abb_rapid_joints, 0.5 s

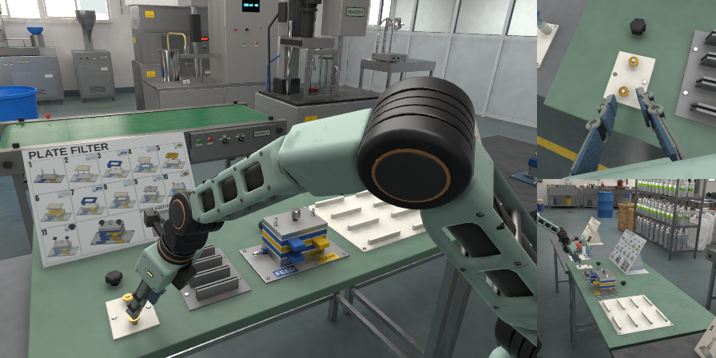R joints -69 38 -43 99 46 25 156, 561 372 65, 47 23 -85, 44 -90 0, 37. Torso joints 301. Base. Camera -54 510 577, 76 -52 -39, -56 -83 2
MoveAbsJ [-69.1,38.0,-43.1,99.2,45.9,24.9,156.1], vmax, fine, tool0;
g_MoveTo 37.0;
Set_torso [301.1];
Set_base [0.0,0.0,0.0];

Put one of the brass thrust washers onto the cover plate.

MoveAbsJ [-68.5,38.3,-42.0,98.7,46.4,24.3,155.3], vmax, fine, tool0;
Set_base [-0.1,0.0,0.0];
